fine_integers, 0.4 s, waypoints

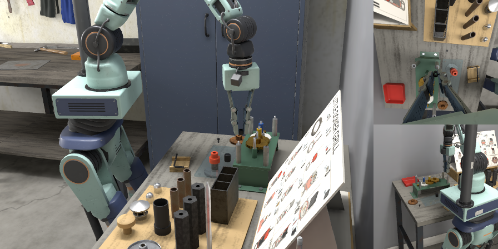R 463 -139 182, 0 1 -100, -99 -16 -1, 13. Base. Camera 490 -1288 672, -15 91 -38, 99 14 -5
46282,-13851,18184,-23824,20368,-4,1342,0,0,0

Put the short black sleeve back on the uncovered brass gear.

50130,-8309,18122,-23843,20370,23,0,-20,7,0
